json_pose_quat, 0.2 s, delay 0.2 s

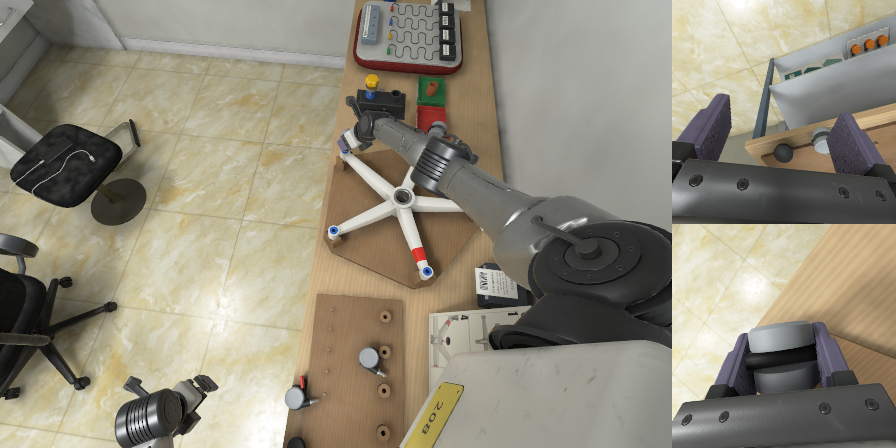R 573 -598 131, 54 -4 -84, -20 -98 -8, 51. L 392 217 168, 0 0 -100, 0 -100 0, 94. Base. Head -52 66. Camera 196 -47 952, 25 -32 -91, -79 -62 0
{"right": {"position": [0.573, -0.598, 0.131], "rotation": [0.011, -0.953, 0.108, -0.282], "gripper": 0.051}, "left": {"position": [0.392, 0.217, 0.168], "rotation": [0.000, 1.000, 0.000, 0.000], "gripper": 0.094}, "base": [0.000, 0.000, 0.000], "head": [-0.907, 1.152]}

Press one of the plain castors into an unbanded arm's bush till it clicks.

{"right": {"position": [0.569, -0.593, 0.137], "rotation": [0.014, -0.952, 0.118, -0.282], "gripper": 0.042}, "left": {"position": [0.393, 0.217, 0.168]}}
